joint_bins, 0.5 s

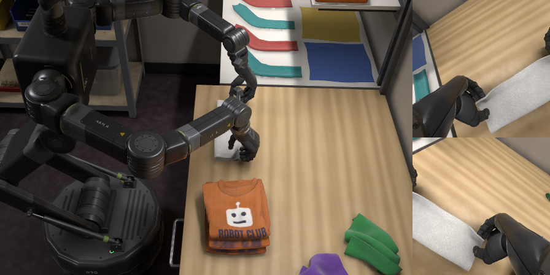R joints 88 30 -90 74 83 -70 46, 571 -124 849, -42 16 -89, 91 6 -41, 25, tips 15 27 124, 21 67 125, 4 67 125, -13 67 122, -28 69 109. L joints 87 29 -88 74 82 -71 47, 571 114 851, -42 -16 -89, -91 5 42, 25, tips 15 -27 124, 21 -66 125, 4 -67 125, -13 -67 121, -27 -69 109. Torso joints 249. Base. Camera 519 -1150 2009, -3 68 -74, 100 4 0

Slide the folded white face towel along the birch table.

141 144 111 188 73 142 187 66 128 128 128 128 128 128 128 128 128 128 128 128 128 128 128 136 144 117 187 70 137 185 65 128 128 128 128 128 128 128 128 128 128 128 128 128 128 128 127 128 128 128
